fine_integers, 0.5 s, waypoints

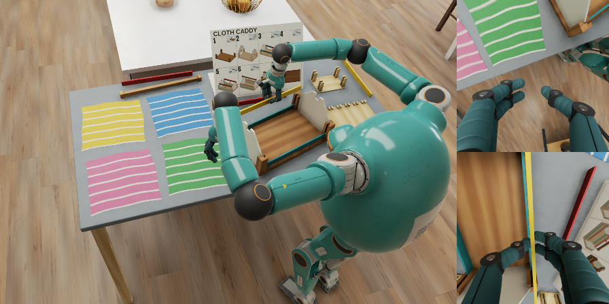R 505 20 999, 8 0 -100, 99 -8 8, 0, tips 0 -10 144, 12 8 146, -12 7 146. L 314 418 1104, 1 0 -100, -70 -72 0, 26, tips 0 22 145, 12 -21 146, -12 -21 147. Base. Camera -293 929 2090, 48 -42 -77, -62 -79 5
50481,1955,99867,22708,20924,840,0,0,-957,14444,1151,759,14597,-1152,747,14603,31413,41764,110431,-29072,11848,-124,2562,0,2183,14539,1151,-2091,14638,-1151,-2088,14681,0,0,0

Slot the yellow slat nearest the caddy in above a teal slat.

50302,3273,99102,22717,20923,845,0,0,1050,13345,1152,-887,13834,-1151,-904,13838,31419,41756,110427,-29076,11851,-127,2599,0,2135,14557,1152,-2102,14633,-1152,-2099,14676,4,18,0
